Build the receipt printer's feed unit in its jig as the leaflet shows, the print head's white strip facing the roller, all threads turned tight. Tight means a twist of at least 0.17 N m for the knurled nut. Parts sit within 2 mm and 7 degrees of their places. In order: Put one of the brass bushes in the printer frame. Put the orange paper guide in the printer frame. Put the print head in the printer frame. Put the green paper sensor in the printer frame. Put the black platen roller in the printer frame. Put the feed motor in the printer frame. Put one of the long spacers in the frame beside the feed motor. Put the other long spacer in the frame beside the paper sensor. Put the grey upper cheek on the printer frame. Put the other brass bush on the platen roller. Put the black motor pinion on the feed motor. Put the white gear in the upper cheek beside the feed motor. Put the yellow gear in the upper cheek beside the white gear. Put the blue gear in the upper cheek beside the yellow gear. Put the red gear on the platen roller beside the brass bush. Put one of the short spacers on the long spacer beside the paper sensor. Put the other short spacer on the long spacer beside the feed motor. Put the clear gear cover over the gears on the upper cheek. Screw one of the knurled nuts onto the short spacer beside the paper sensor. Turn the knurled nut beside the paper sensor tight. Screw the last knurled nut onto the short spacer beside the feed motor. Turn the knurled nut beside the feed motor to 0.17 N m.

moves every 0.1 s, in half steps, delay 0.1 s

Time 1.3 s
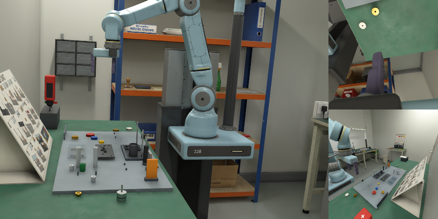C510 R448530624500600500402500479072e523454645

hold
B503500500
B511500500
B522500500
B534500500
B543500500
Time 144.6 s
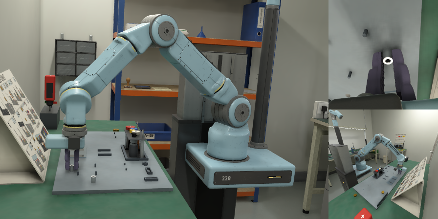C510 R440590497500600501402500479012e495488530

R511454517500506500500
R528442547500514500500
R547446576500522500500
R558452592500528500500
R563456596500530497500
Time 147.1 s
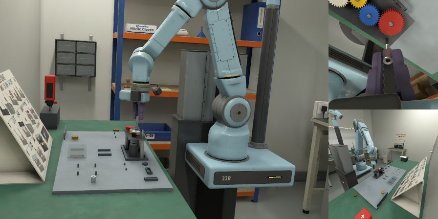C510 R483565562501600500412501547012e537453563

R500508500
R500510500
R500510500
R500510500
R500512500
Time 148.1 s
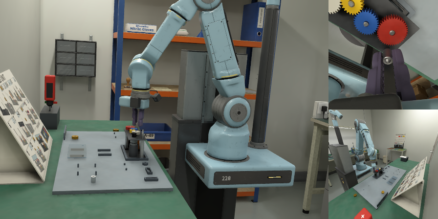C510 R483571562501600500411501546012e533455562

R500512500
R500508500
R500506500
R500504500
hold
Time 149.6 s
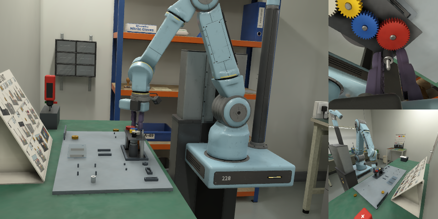C510 R483573562501600500411501546017e530456561

R500498500
R502488499
R502464499
R500444497502498499500
R498432491502496499500
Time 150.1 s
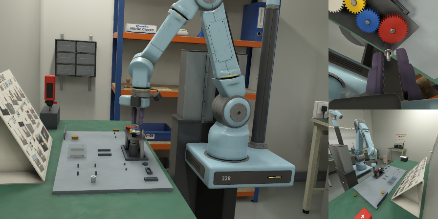C510 R483568562501600500411501546017e534454562

R491436471500492500505
R483464439500482500500
R474490405500472500500
R468506386500466500500
R470512385500466500500
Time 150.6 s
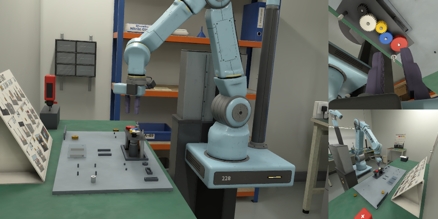C510 R478557546501600501405500531022e540453560

R470522385500466500500
R470532385500466500500
R470538388500466500500
R468542386498466501500
R470542388498466501500
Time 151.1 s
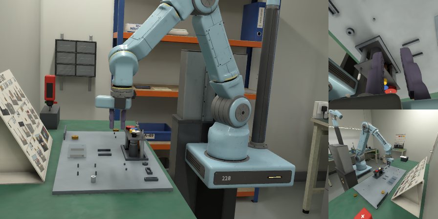C510 R470565516501600502400501499022e526460546

R470542388498466501500
R470542388498468501500
R472544394500470500500
R475544407500472500500
R480548428498478501500
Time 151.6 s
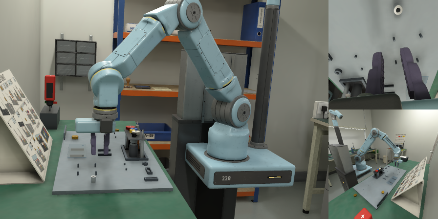C510 R462576486500600502405501470022e512473529

R488550461498488501500
R495542488
R497522500
R498506501
hold
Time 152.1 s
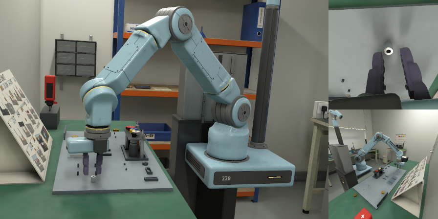C510 R459585479500600501407500462022e506482521

hold
R501510502
R501518502
R500518500
R500512500
R497510500
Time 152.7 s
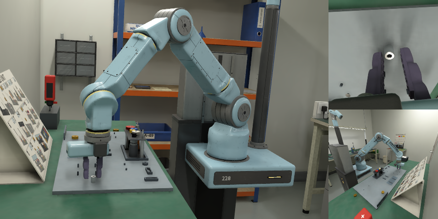C510 R460588479500600501407500462022e505484520

R497508500
R497506500
R500502500
hold
R500500500500500500485
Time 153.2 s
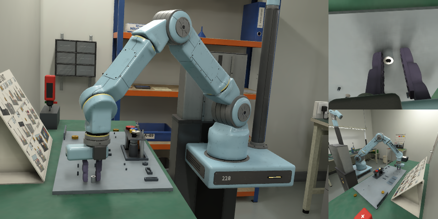C510 R459590479500600501407500462022e504485520

hold
hold
hold
hold
hold
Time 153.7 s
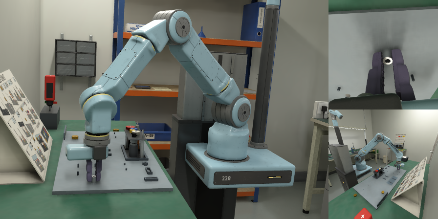C510 R459590479500600501407500462011e504485520

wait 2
R503478503
R507456515
R523446546
R538450575
R548450593
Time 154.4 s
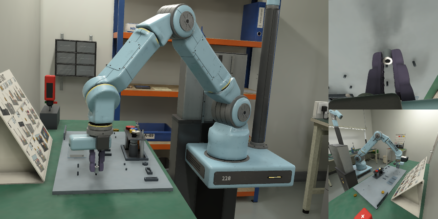C510 R461583483500600501407500462011e508479524

R553450602
R552450605
R552450605
R552450605
R554450603
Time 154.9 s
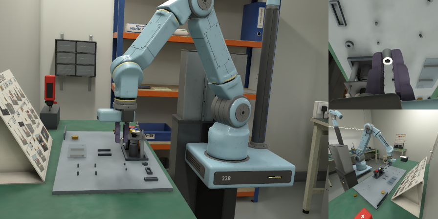C510 R475569510499600501407500462011e524461543

R550458599
R543472587502498499500
R530496561
R517516533
R506518513
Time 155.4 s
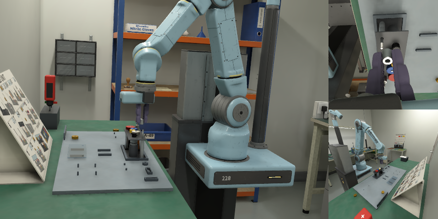C510 R488561533500600501408500462011e541453558

hold
hold
hold
hold
R500506500
R499510498
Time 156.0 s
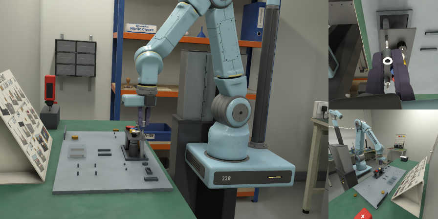C510 R489563535500600501408501462011e540453558

R500512500
R500512500
R500510500
R500508500
R500508500
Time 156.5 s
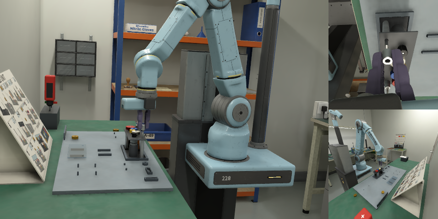C510 R488566535500600501408501462011e538454557

R500510500
R500512500
R500512500
R500512500
R500510500
